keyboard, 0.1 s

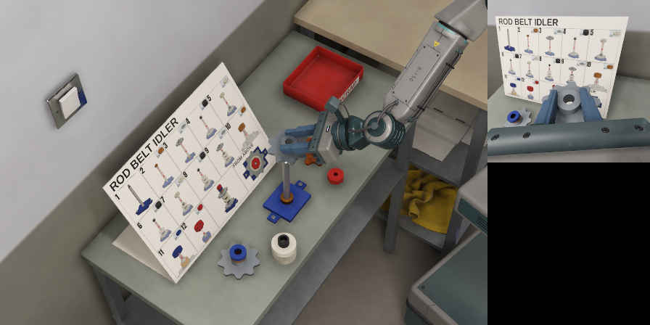R 13 1396 1094, -86 44 26, 28 0 96, 33. Camera 1621, -5 80 60, 100 6 0

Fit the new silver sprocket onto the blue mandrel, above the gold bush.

> a2 f3 s2 x11
